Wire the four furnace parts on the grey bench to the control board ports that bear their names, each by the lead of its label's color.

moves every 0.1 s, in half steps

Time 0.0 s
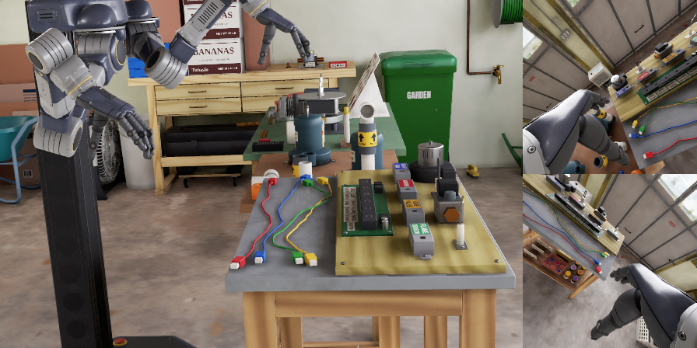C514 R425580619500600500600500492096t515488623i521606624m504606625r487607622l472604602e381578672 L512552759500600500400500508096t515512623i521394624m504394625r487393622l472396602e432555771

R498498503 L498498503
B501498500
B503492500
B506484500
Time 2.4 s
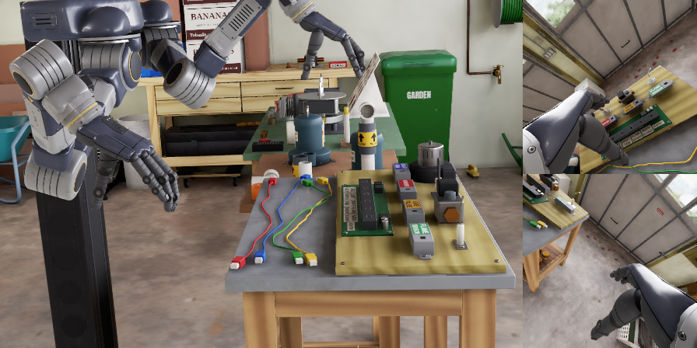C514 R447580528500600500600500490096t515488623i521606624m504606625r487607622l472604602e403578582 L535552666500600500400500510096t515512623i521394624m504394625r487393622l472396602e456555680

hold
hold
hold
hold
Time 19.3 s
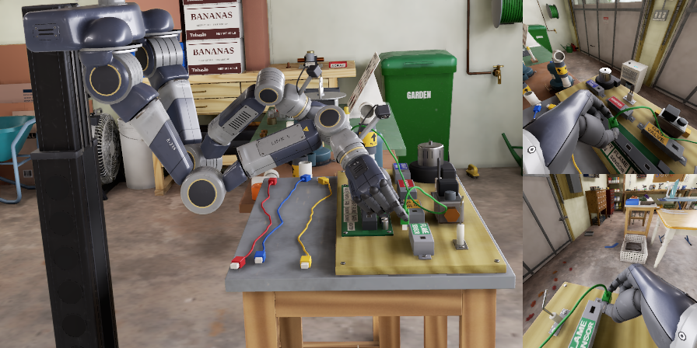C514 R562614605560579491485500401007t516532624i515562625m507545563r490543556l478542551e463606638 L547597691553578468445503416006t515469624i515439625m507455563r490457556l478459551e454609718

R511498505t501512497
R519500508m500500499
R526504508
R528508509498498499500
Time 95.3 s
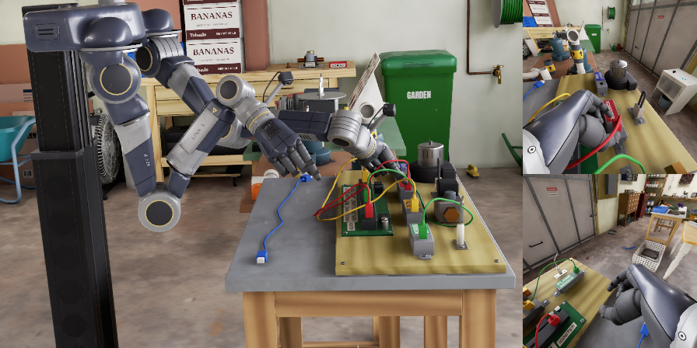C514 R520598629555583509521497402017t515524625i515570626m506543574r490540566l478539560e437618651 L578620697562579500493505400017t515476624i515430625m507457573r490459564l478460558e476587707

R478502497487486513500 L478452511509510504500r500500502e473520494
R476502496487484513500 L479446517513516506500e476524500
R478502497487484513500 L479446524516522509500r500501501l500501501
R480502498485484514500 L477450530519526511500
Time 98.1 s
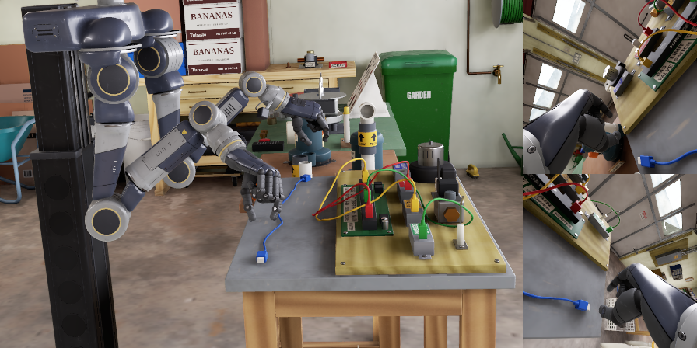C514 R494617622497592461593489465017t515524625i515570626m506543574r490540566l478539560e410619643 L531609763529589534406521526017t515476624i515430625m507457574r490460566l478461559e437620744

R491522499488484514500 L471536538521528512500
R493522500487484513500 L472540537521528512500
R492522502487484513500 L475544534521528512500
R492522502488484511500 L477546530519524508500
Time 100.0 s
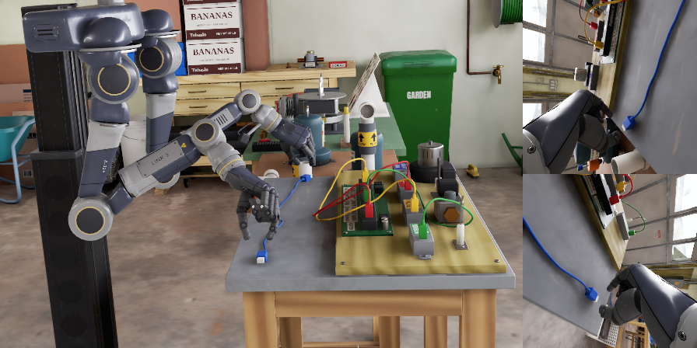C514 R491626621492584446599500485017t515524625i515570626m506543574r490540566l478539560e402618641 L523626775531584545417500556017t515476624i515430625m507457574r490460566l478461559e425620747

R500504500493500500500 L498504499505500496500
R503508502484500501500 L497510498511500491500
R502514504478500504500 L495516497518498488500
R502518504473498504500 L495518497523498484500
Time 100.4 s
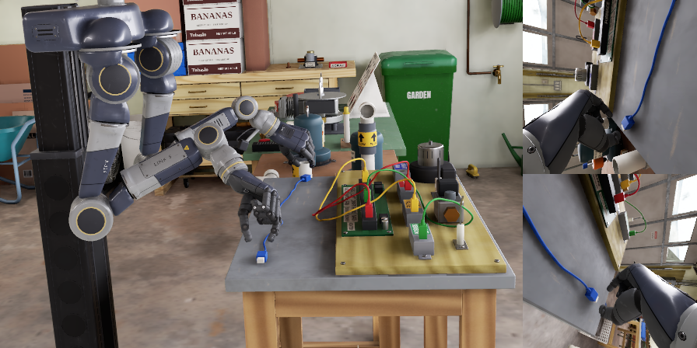C514 R492628621490578438599500485017t515524625i515570626m506543574r490540566l478539560e402618640 L523628775535578552417500555017t515476624i515430625m507457574r490460566l478461559e418619750

R502522504471498504500 L498520496524500483500
R501522503471500504500 L498520496523500484500
R501524503476500503500 L497524498521498488500
R501526503483500503500 L497526498515500489500e468486519
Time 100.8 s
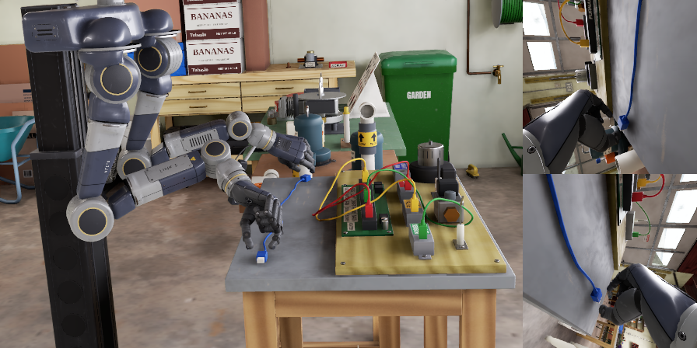C514 R492632621489563423599500486017t515524625i515570626m506543574r490540566l478539560e402618638 L523633774542564564416500555017t515476624i515430625m507457574r490460566l478461559e406616754

R499526502492500502500 L497526498507500493500
R497524501 L497524498504500498500
R496518499 L497518501
R498510499 L499510502
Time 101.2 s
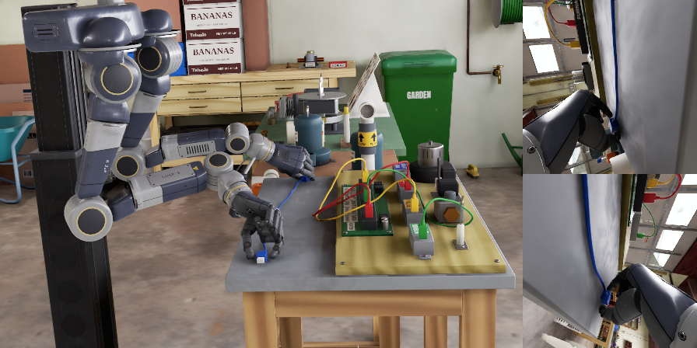C514 R492637621488560421599500486017t515524625i515570626m506543574r490540566l478539560e401617637 L523638774544560567416500555017t515476624i515430625m507457574r490460566l478461559e403615756

hold
L498502499
R498502499500500500500
hold
Rt500505500i500495500 Lt500497501i500505500
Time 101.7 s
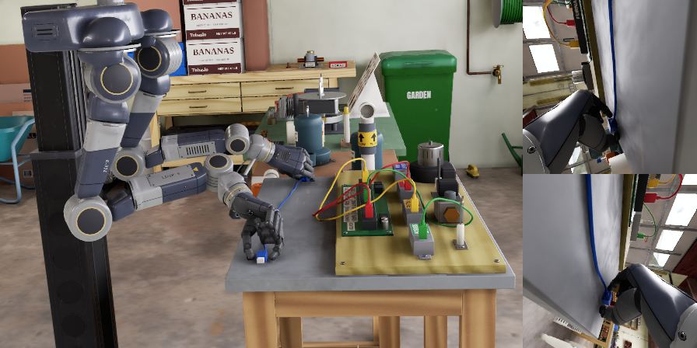C514 R492638621489560421599500486017t515524625i515569626m506543574r490540566l478539560e401617637 L523638774544560567416500555017t514476624i515431625m507457574r490460566l478461559e403615756

R498500499t500506500i500494500 L497500501t500496500
R498498499t500506500i500493500 L499498502t501495500i501506500
Rt501506500i501492500 Lt501494500i501507500
Rt501505500i501493500 Li501506500
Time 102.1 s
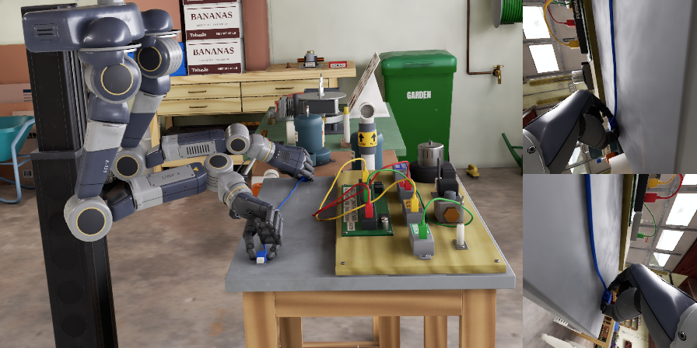C514 R492638621488560421599500486008t515531625i515563626m506543574r490540566l478539560e401617637 L523638774544560567416500555009t515470625i515436626m507457574r490460566l478461559e403615756

Rt500502499i500496499 Lt500496500i500507500
Rt500508497i501490496m500500499r500500499l501500499 Lt500497499i500505498
Rt501515495i502484494m500500497r500500497l501500497 Lt501490497i502511496m500500498r500500498l501500498
Rt501512497i502490497 Lt501489497i502511496m500500497r500500497
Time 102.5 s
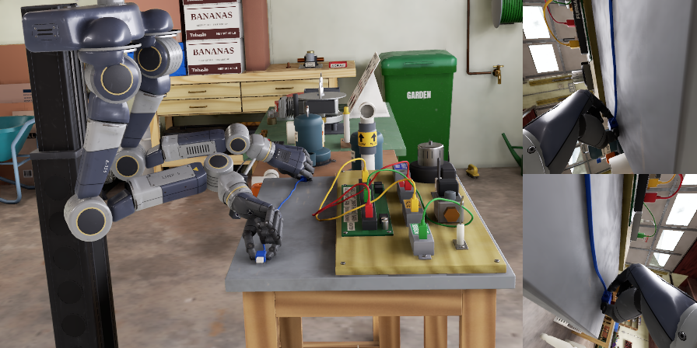C514 R492638621488560421599500486006t515531624i515561625m506544572r490540564l479539558e401617637 L523638774544560567416500555007t515470624i515439625m507457573r490460565l479461558e403615756

Rt501510498i501492498m500500497r500500497 Lt501491498i501508498l501499497
R499496502m500500497r500500497l501501497 L498496499m500500497r500500497
R499492502m500500497 L498490499498500499500m500500497r500500497l501499498
R499484502501500498500t501509497m500500497r500500497 L498480499497498498500m500500497l500500498
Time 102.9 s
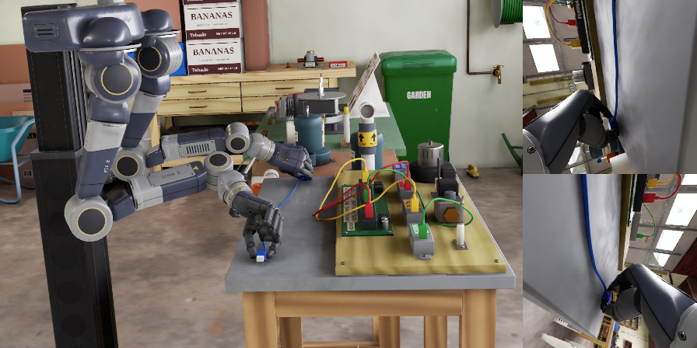C514 R492637621488560421599500486006t515531625i515562626m506544569r490540561l479540555e401617637 L523637774544560566416501555007t515469625i515439626m507456569r490460561l479460555e403615756

R498476499503502495500m500500497r500500497l500500498 L500470500493494495500m500500497r500500497l500500498
R500466500507506493500 L503462499487488494500
R502458501512508489500m500500497r500501497l500500498 L504458498481482492500m500500497r500499497l500499498
R503454502516510487500 L505454496478478490500
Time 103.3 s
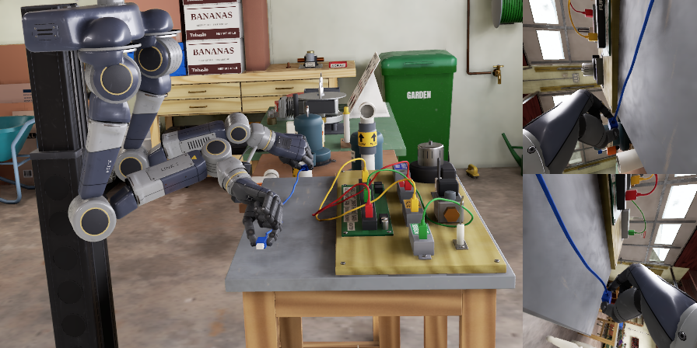C514 R493629622489567426598495481006t515531624i515562626m506544566r490541558l479540553e403618638 L524629774540565564411511545007t515469625i515439626m507456566r490459558l478459553e406616754

R505454503519512486500 L508454496476478489500m500500497r500499498l500499498
R508454506519512484500t501508498m500501498r500501499l500501499 L509456497476478489500
R507454507519512484500 L511458495476476489500
R509456508519512484500 L512458493476476486500m500499499r500499499
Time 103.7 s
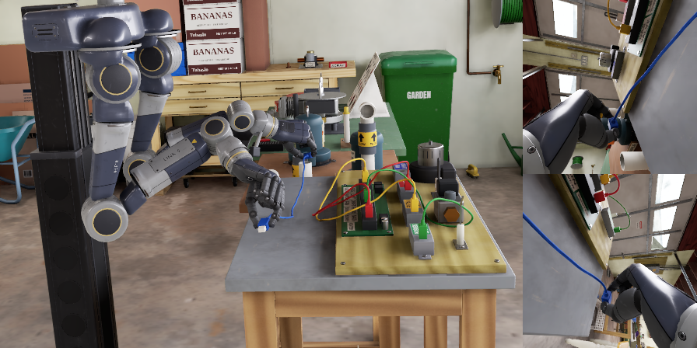C514 R495620624491578438595487471007t515531624i515562626m506545563r490542557l478541552e409619641 L526620773536573558407525526007t515469625i515439626m507456564r490459557l478459552e412618752

R512458511519512484500r499501499l500501499 L513458492476478486500
R514460512519512484500 L516458491476478489500
R516460516520512485500 L518460491476478489500
R518462517520512485500 L521464488476478489500
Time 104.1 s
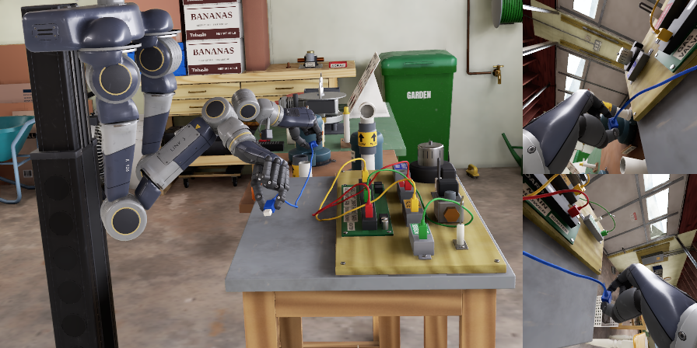C514 R499611627496587451590481460007t515531624i515562626m506545563r490542556l478542551e418620644 L530611770534580550407537504007t515469625i515439626m507455563r490458556l478459552e421619750

R519466518519510484500 L522466486476476489500
R519468518519512484500 L523466487475476487500
R521470519519512484500 L525468485475478487500
R524472521519512484500 L526472484476478489500
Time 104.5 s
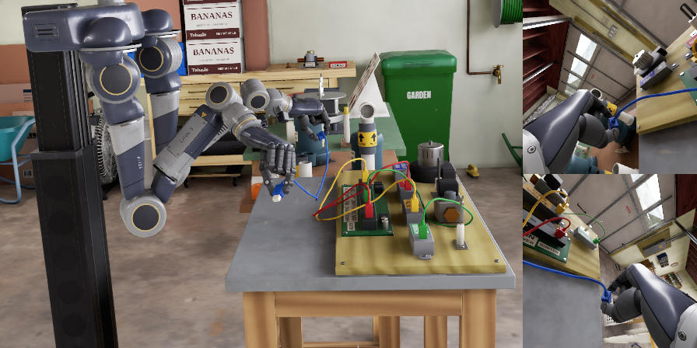C514 R504605632504593463583477450007t515531624i515562626m506545563r490542556l478542551e428620647 L536605767534585540412544480007t515469625i515439626m507455563r490458556l478459552e433620748

R526474523519512484500 L527474485476478489500
R526476523520512485500 L529476483477478487500
R525480524520510485500 L529476483477476487500
R525482524519510484500 L530480482476476489500
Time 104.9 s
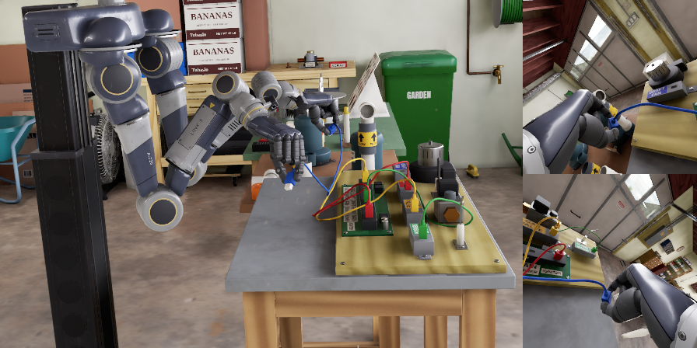C514 R510601638512597477576476439007t515531624i515562626m506545563r490542556l478542551e437618650 L543600763535588531422546458007t515469625i515439626m507455563r490458556l478459552e444619744

R526482525519512484500 L532484481475478487500
R526486525519512484500 L532486481475478487500
R528488526519512484500 L532490481476478489500
R528488526520512485500e518492520 L534492482476478489500
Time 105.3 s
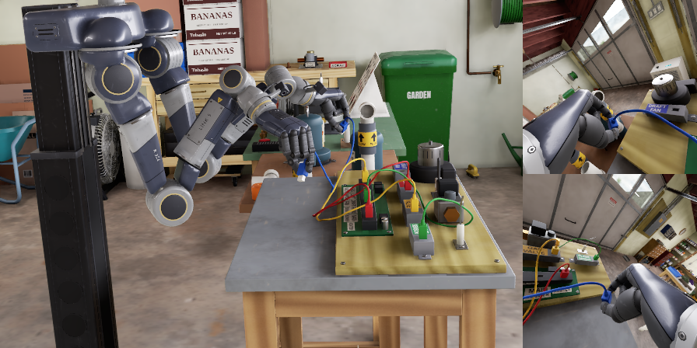C514 R517598644522597489567477429007t515531624i515562626m506545563r490542556l478542551e442616653 L551598758539590520435543437007t515469625i515439626m507455563r490458556l478459552e454616740

R528490526520512485500 L534494482476478489500
R528494526519512484500 L532498481475478487500
R528494526519512484500 L532502481476476486500
R527494528519510484500 L532504481477476487500
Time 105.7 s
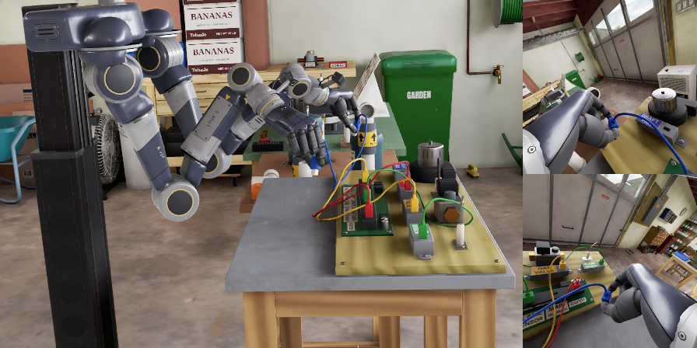C514 R524596650533594501557481420007t515531624i515562626m506545563r490542556l478542551e445615657 L559598754545589511451535420007t515469625i515439626m507455563r490458556l478459552e461612736

R527496528519510484500 L534506482476478489500
R528498526519512484500 L534510482475478487500
R530498528519512484500 L531514483475478487500
R527500528520512485500 L529518483476478489500
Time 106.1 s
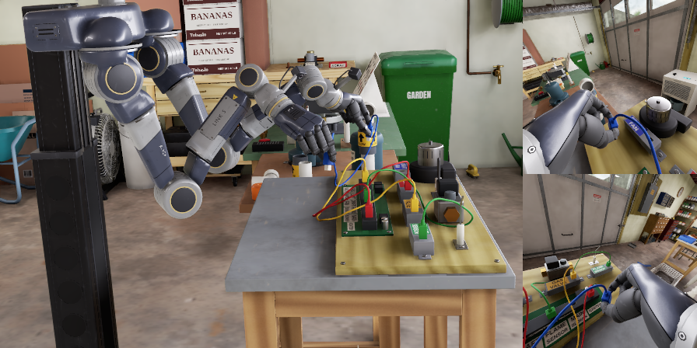C514 R531596657544589511548486413007t515531624i515562626m506545563r490542556l478542551e446614659 L567601750552586503469522408007t515469625i515439626m507455563r490458556l478459552e466608732

R527502528521512483500 L529522486476478489500
R528502529519510484500 L528526488475478487500
R532502531517510485500 L525530488476478489500
R532504531513508487500 L524536490481480489500
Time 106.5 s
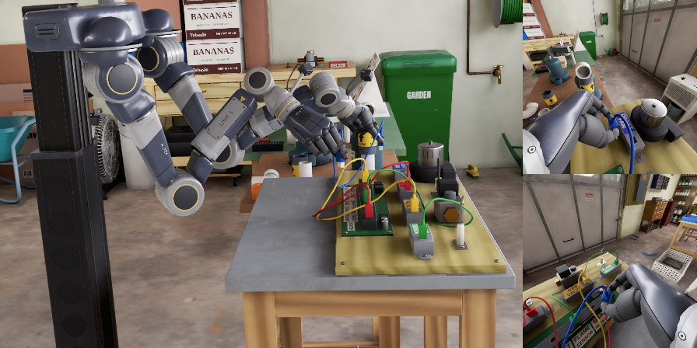C514 R539596664555581519540494408007t515531624i515562626m506545563r490542556l478542551e447613661 L573607747559581498486507401007t515469625i515439626m507455563r490458556l478459552e470605729

R530504530508506491500 L523540491484486491500
R525504527506504495500 L517534492489492495500
R518502517 L511524495495496497500
R509500508 L504514498498498499500
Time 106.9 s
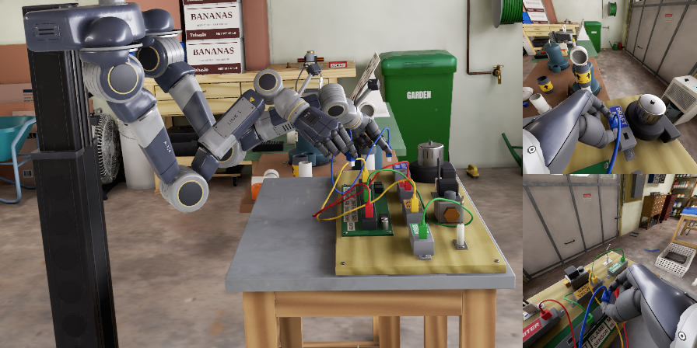C514 R544597669558579520537496407007t515531624i515562626m506545563r490542556l478542551e449611663 L578614746562578496492501400007t515469625i515439626m507455563r490458556l478459552e471605728

L500506500
hold
hold
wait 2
L503498495t501490497i501510497r499499499
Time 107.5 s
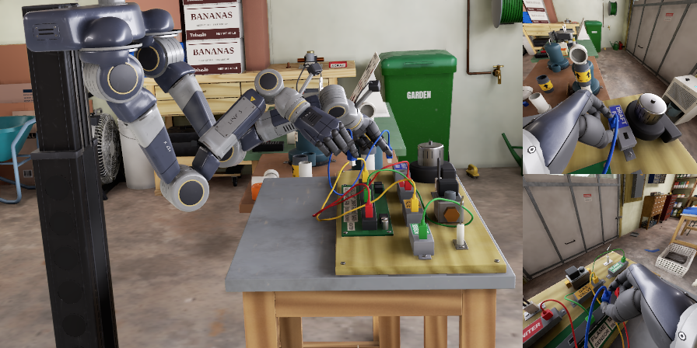C514 R545597669558579520537496407007t515531624i515562626m506545563r490542556l478542551e450611663 L578615746562579496492501400007t515469625i515439626m507455563r490458556l478459552e471604728

L510500492t501489496i502511496
L520502489t501487496i502513496l500499499
L523506487m500500499
L523508487
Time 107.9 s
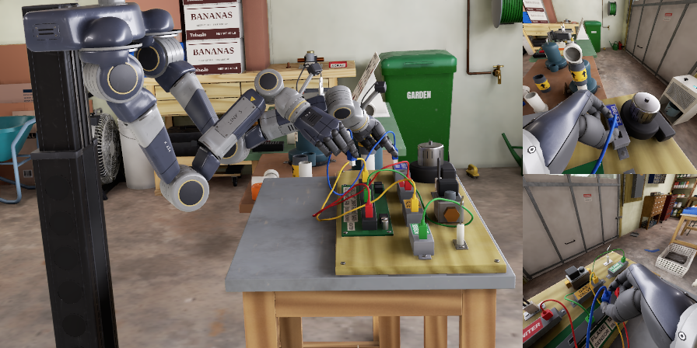C514 R544597669558579520537496407007t515531624i515562626m506545563r490542556l478542551e450611663 L582615744562579496492501400007t515469624i515439626m507455563r490457556l478458551e474602727

L520512489
L513514492
L505512496
L501506498
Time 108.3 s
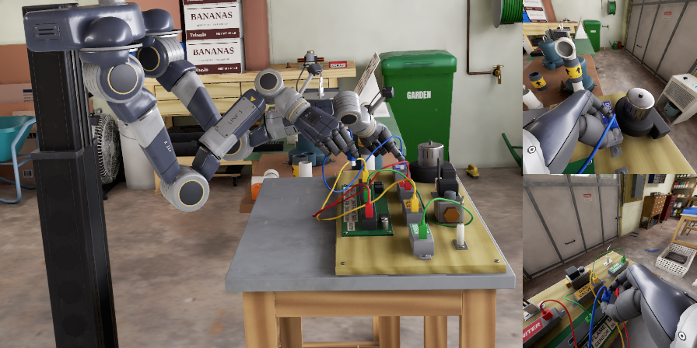C514 R545597669558579520537496407007t515531624i515562626m506545563r490542556l478542551e450611663 L585619742562579496492501400007t515469624i515439626m507455562r490457556l478458551e476600727

hold
hold
hold
hold
L497500501501502498500
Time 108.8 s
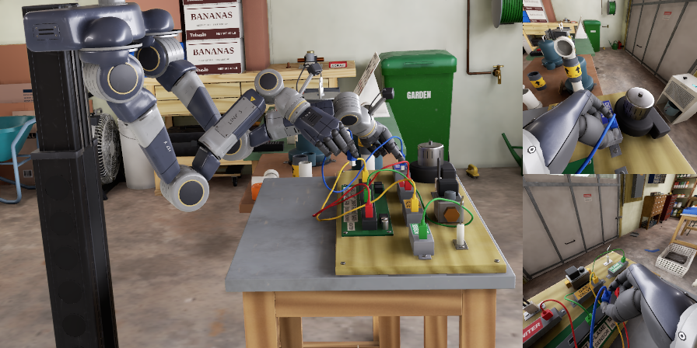C514 R544597669558579520537496407007t515531624i515562626m506545563r490542556l478542551e450611663 L586619742562579496492501400007t515469624i515439626m507455562r490457556l478458551e476600727

L497502501
L497506501
L497510501
L497510501
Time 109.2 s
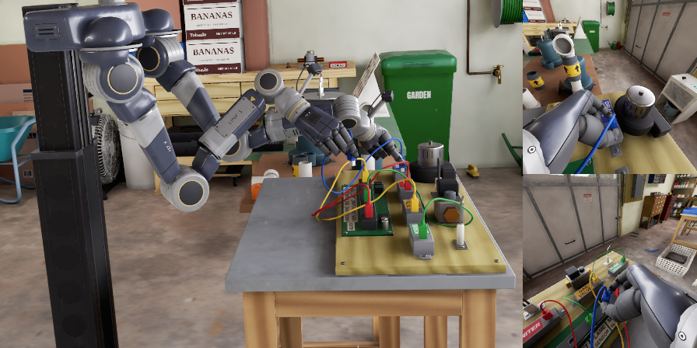C514 R544597669558579520537496407007t515531624i515562626m506545563r490542556l478542551e450611663 L586621742562578496491501400007t515469624i515439626m507455562r490457556l478458551e475601728

L498508499
L498508499
Lt501486496i502515495
Lt502484495i503517494
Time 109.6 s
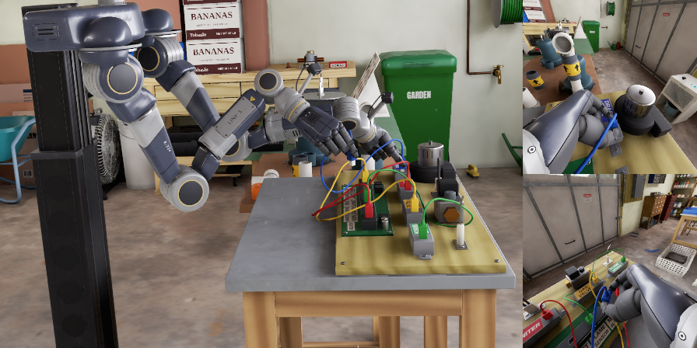C514 R544597669558579520537496407007t515531624i515562626m506545563r490542556l478542551e450611663 L586621742562578496491501400007t515469624i515439626m507455562r490457556l478458551e475601728

Lt502481494i503519493
Lt502479493i504521492
L497504501t503473490i505527488
Rt500508498i502490497r500501500 L497508501t504466485i507533483
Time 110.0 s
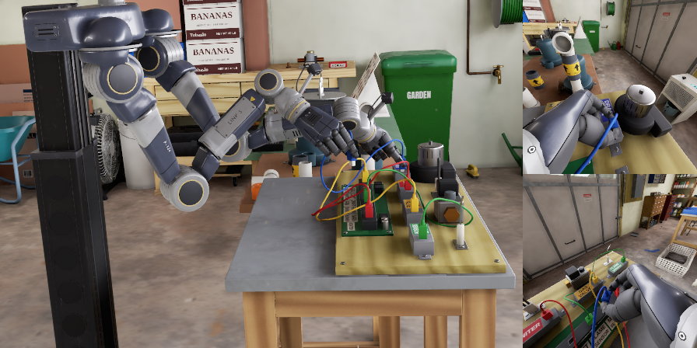C514 R544597669558579520537496407007t515531624i515562626m506545563r490542556l478542551e450611663 L586622742562578496491501400006t515469624i517440626m507455562r490457556l478458551e475601728

L497510501502500501500i506533482
L497516501t504465484
L496520499
L496524499
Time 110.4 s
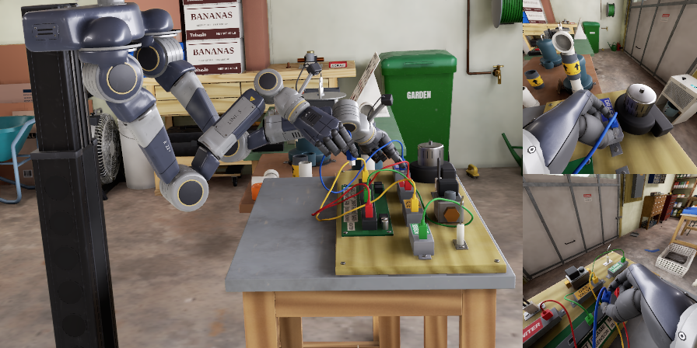C514 R544597669558579520537496407007t514531624i516561626m506545563r490543556l478542551e450611663 L585623742563578496491502400006t516468624i516440625m507455562r490457556l478458551e475601728

L496526499
L497526501
hold
hold
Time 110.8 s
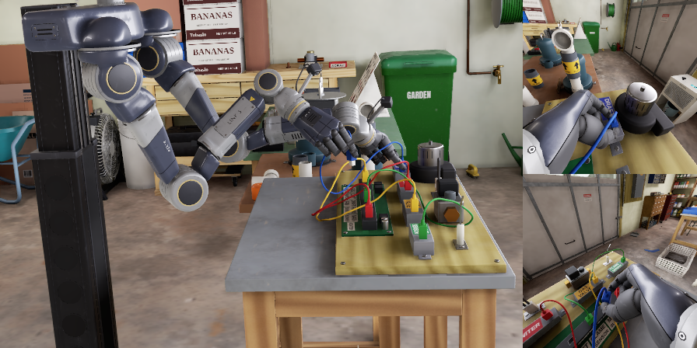C514 R544597669558579520537496407007t514531624i516561626m506545563r490543556l478542551e450611663 L585624742563578496491502400006t516468624i516440625m507455562r490457556l478458551e475602728

L497520501502500504500
L497524498
hold
Rt502508498i501491497 L497524501501500503500
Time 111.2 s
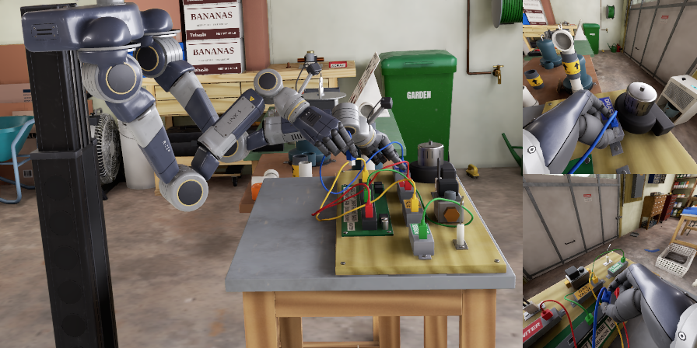C514 R544597669558579520537496407007t514531624i516561626m506545563r490543556l478542551e450611663 L585624742563577497491504400005t517468624i516440625m507455562r490457556l478458551e475602728

L497516501t502467485i507534482
L497506501
L497500501
L497494501
